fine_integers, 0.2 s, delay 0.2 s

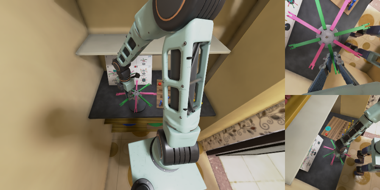R 412 123 192, 1 -1 -100, -84 -54 0, 11. Camera -7 119 753, 59 -13 -80, -22 -98 0
41242,12276,19207,27519,-14993,218,1083

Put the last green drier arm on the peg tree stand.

41237,12271,18540,27520,-15006,226,702
